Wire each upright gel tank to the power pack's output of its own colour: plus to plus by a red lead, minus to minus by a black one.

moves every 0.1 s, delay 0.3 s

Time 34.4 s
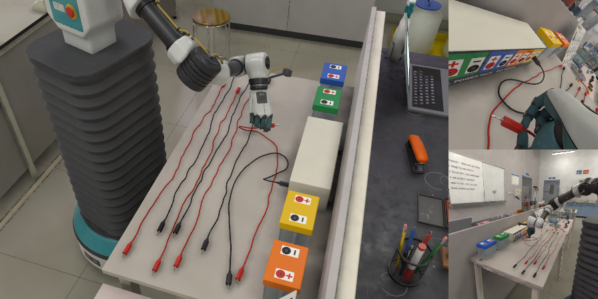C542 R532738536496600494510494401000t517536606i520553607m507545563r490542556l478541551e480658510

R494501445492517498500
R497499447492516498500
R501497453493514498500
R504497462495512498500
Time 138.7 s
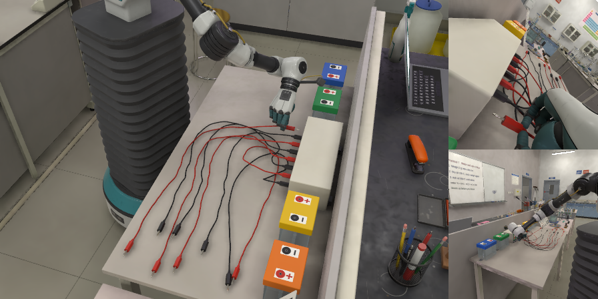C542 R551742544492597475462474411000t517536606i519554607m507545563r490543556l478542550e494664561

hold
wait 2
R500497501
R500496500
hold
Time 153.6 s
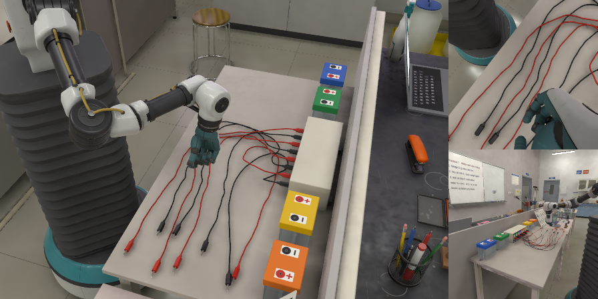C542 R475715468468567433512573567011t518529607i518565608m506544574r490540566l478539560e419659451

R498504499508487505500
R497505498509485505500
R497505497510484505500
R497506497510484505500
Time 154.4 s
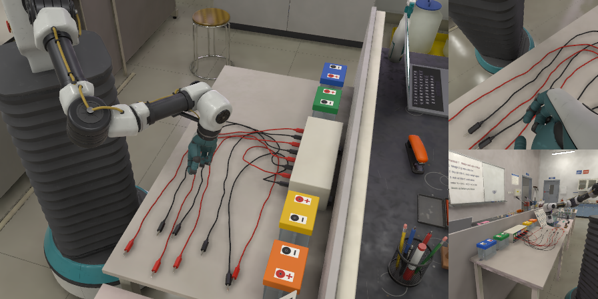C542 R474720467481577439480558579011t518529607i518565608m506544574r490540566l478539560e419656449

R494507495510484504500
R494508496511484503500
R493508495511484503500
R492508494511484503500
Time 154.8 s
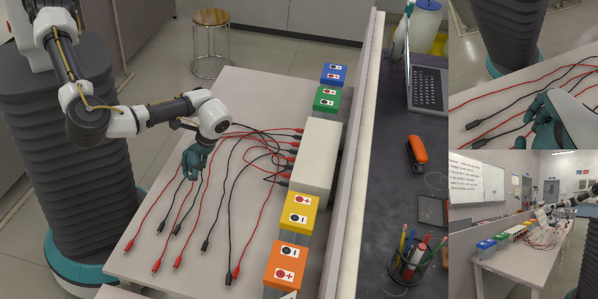C542 R473724465488584447459545579011t518529607i518565608m506544574r490540566l478539560e419655448

R492508493510484503500
R491509492510484502500
R489509492511484502500
R488509491511484502500
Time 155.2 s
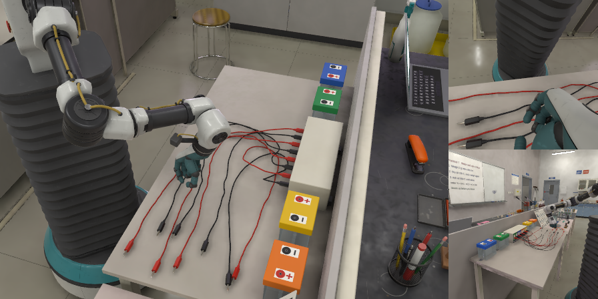C542 R471728463495591458441531574011t518529607i518565608m506544574r490540566l478539560e418653447

R487509491511484502500
R487509490510484502500
R486509489510484502500
R484509489511484503500
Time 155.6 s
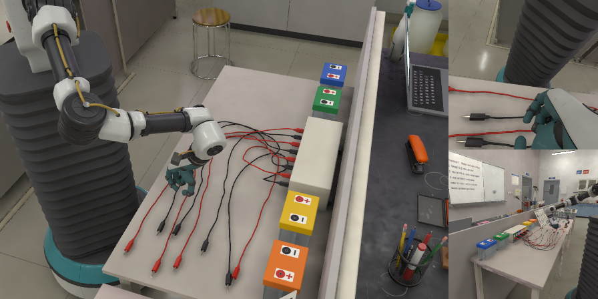C542 R467732460500596471425519563011t518529607i518565608m506544574r490540566l478539560e417651446

R483508488511484503500
R482509488510484502500
R483511488509486502500
R486514490507488502500
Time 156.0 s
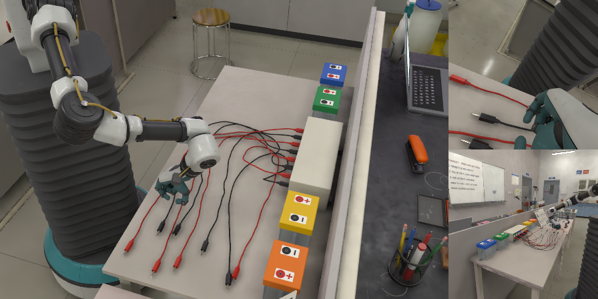C542 R461737456501599486412508547011t518529607i518565608m506544574r490540566l478539560e416649445

R490517493505492501500
R493517496503495500500
R496514499
R498510500500499500500
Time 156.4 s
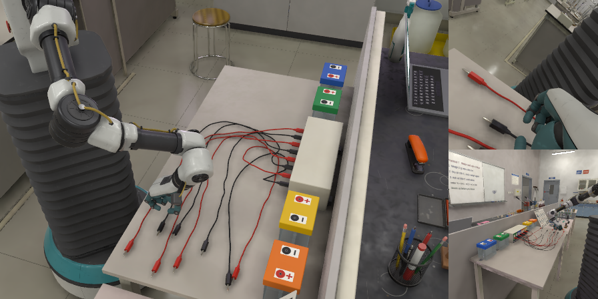C542 R455742451500600498405501530011t518529607i518565608m506544574r490540566l478539560e414651445

R500504501
R500500501
R500498501500500500500
hold
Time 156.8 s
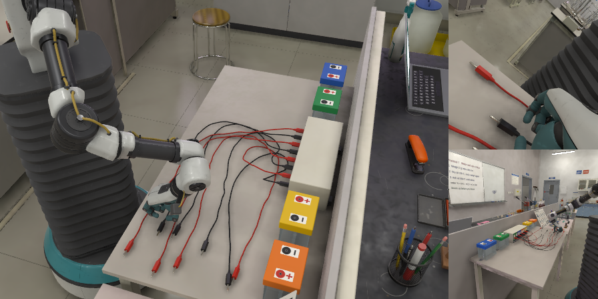C542 R454748450500600500404500527011t518529607i518565608m506544574r490540566l478539560e411659448

hold
R501503501t500505500i500495500
R501508501
R500511501i501495500
R500509501i501495500
R499506501t500501500i501495500
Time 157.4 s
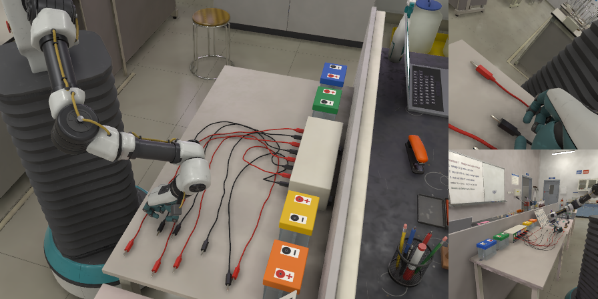C542 R454749450500600500404500527009t518530607i518564608m506544574r490540566l478539560e411661449

Rt500502500i500495500
R500500501t500503500i500495500
Rt500501500i500495500
Rt500500498i500499499
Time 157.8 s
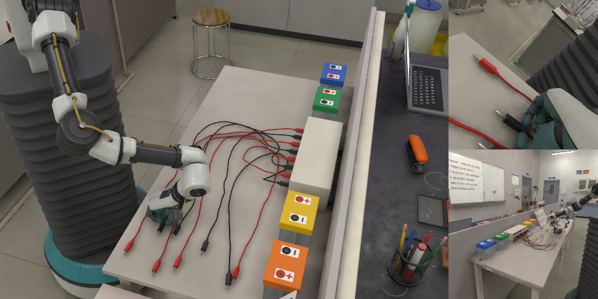C542 R454753450500600501404500528001t518534607i519557608m506544574r490540566l478539560e410667452

Rt501503497i501497497m500500498r500500498l501501498
Rt501505497i501496497m500500497r500500497
Rm500500497r500500497l501500497
R499499501i500496499m500500497r500500497l500500498
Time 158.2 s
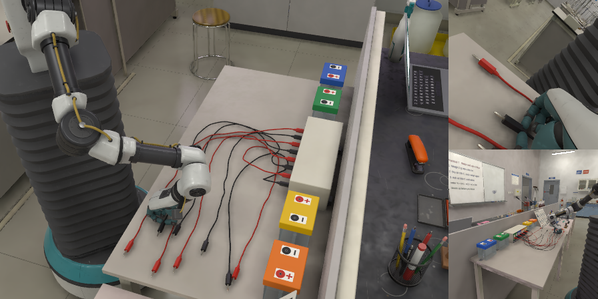C542 R454753450500600500404500527000t517534607i519554608m506544574r490540566l478539560e410667452

Rm500500497r500500497l500500498
Rt500505498m500500497r500500497l500500498
Ri501496499m500500497r500500497l501501498
hold
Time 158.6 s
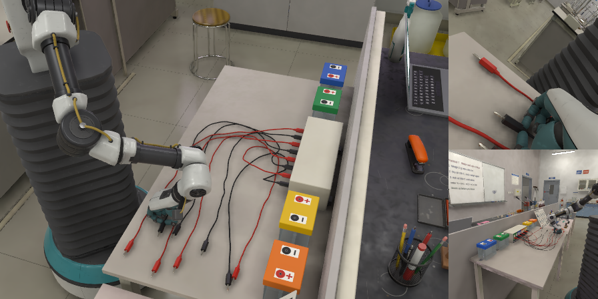C542 R454753450500600500404500527000t518536605i519554606m507544570r490540562l479540556e410667452

Rm500500497r500501497l500501498
hold
R500498500m500500497l500500498
R500496501
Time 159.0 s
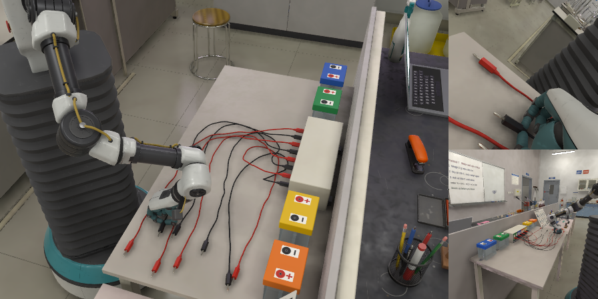C542 R454753450500600500404500527000t518536606i519553607m507544567r490540559l479540554e410667452

R500491502m500501498r499501499l500501499
R501484505
R506476510499502499500
R512471515500504498500i500495498r500502499
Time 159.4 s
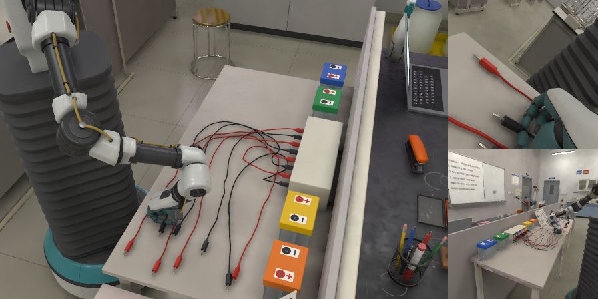C542 R455753450500600500404500528000t517536606i520553607m507544563r491541557l479541552e410667452

R521468520500508496500
R529469524501512494500
R536470527501515493500
R539471527501517492500
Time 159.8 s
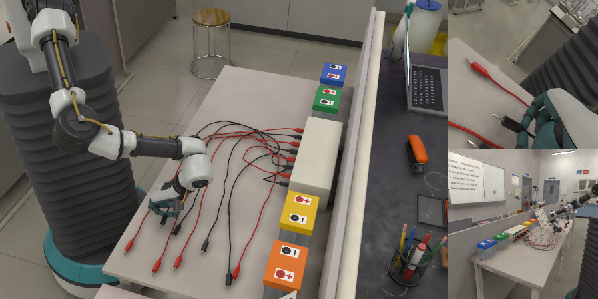C542 R457746453502600500405502530000t517536606i519553607m507545562r490542556l478542551e412659448

R539471527501518492500
R538471527502518492500
R536470527502518493500
R535469525502519493500
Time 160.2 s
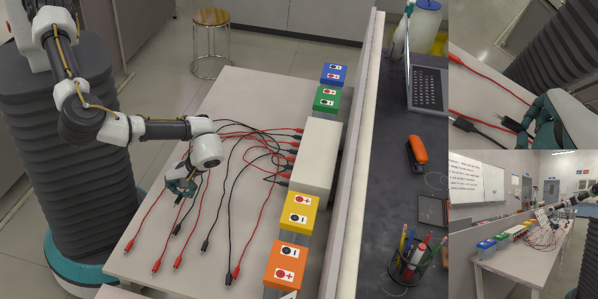C542 R470734463510599499412509547000t517536606i519553607m507545562r490543555l478542551e418651446

R532469524502519494500
R530470523502519495500
R530469522503519495500
R529470522503520496500
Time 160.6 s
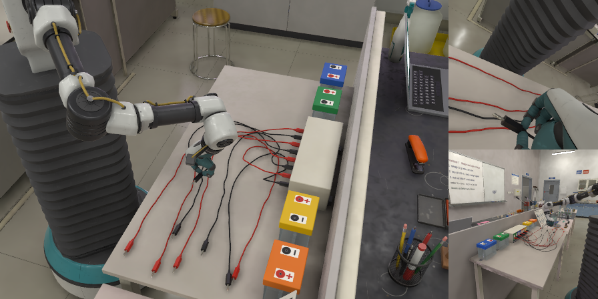C542 R485723473520598497428516568000t517536606i519553607m507545562r490543555l478542551e422647447

R527471520503519496500
R525472520502520496500
R524473517502519496500
R524474517503520496500
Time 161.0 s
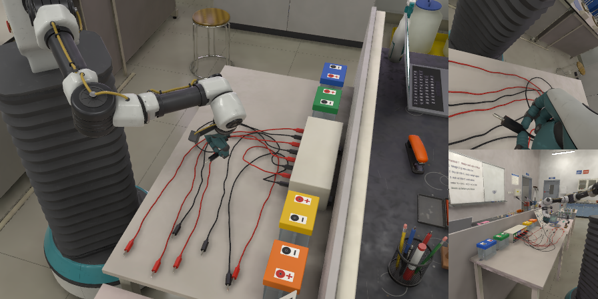C542 R497712482524597495449517585000t517536606i519553607m507545562r490543555l478542551e425646448

R523476516503519497500
R522478514503520497500
R522479514503520496500
R522480513502520496500
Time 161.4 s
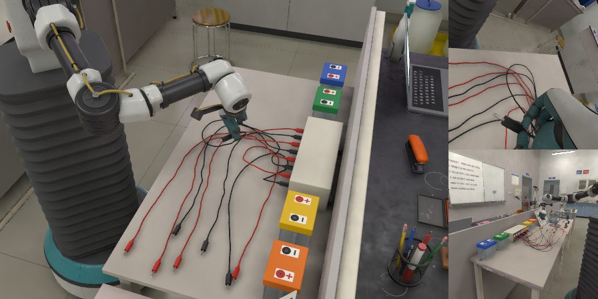C542 R508701489527596491475516595000t517536606i519553607m507545562r490543555l478542551e427647449

R521482512502519496500
R521484511502519495500
R520485510502519495500
R519486509502519495500
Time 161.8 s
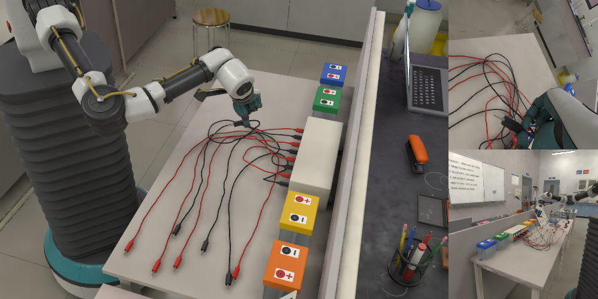C542 R516693494528595487502513599000t517536606i519553607m507545562r490543555l478542551e430651453

R518487508502519494500
R517488508502519494500
R516488508502519494500
R515488508502519494500
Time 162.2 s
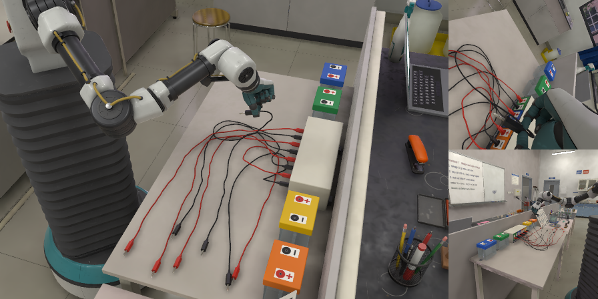C542 R525688497530594483528509595000t517536606i519553607m507545562r490543555l478542551e433658458

R514488507502519493500
R512489506502519493500
R510490506502518492500
R509490506502518492500
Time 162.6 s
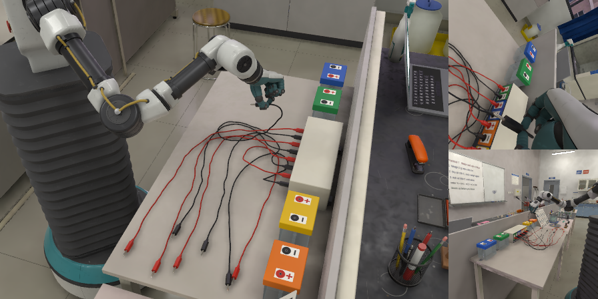C542 R532683500531592478553503585000t517536606i519553608m507545562r490543555l478542551e435665466

R507490506502518493500
R506490506501516494500
R503492505500512495500
R502494503500508496500
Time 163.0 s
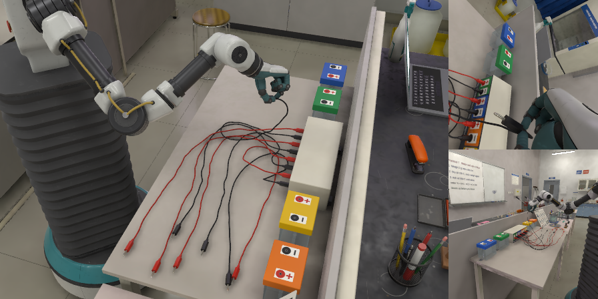C542 R537680502534590472572494569000t517536606i519553608m507545562r490543555l478542551e437672474

R500496501500505498500
R499498501500503499500
R499498501
hold
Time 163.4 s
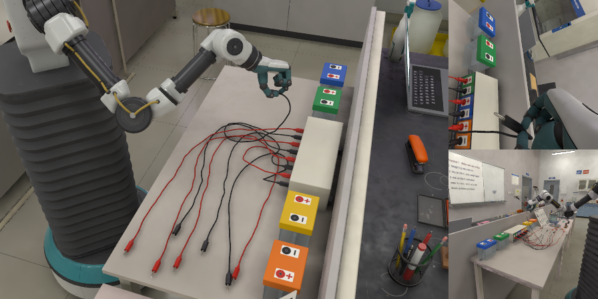C542 R539677503535588468583487555000t517536606i519553608m507545562r490543555l478542551e438677483

hold
B502501502
B508502508
B518505517
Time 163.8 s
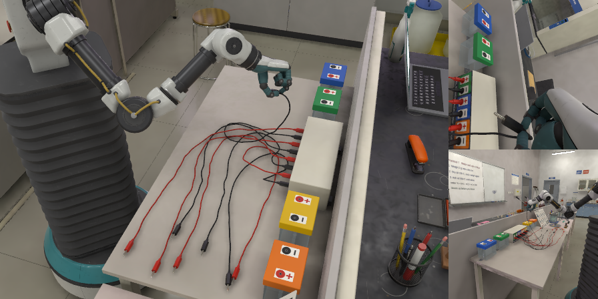C542 R539677503535588467584487553000t517536606i519553608m507545562r490543555l478542551e438678485

B529509527
B538512535
B542514539
B543514540
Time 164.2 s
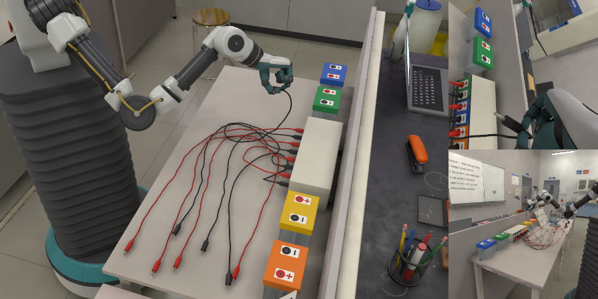C542 R541676508536588468583486555000t517536606i519553608m507545562r490543555l478542551e442678488

B541514539
B535511534
B526508526
B516505515
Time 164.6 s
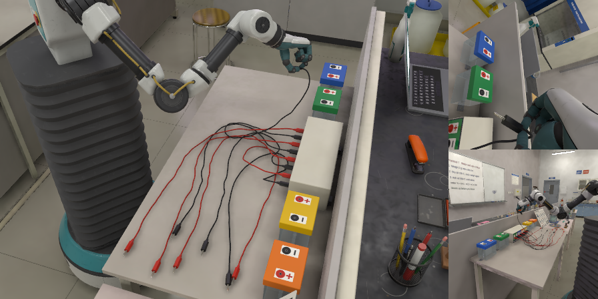C542 R560677541538588472577487563000t517536606i519553608m507545562r490543555l478542551e462678509

hold
hold
hold
hold
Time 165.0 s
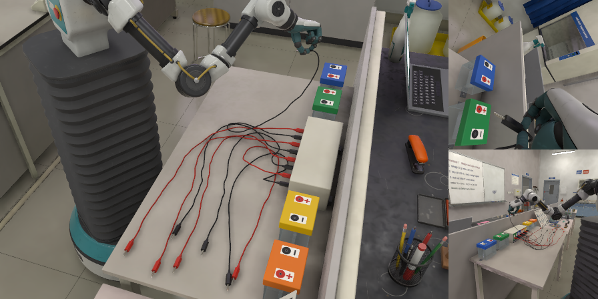C542 R569677564540588475571487569000t517536606i519553608m507545562r490543555l478542551e474677524

hold
hold
hold
hold
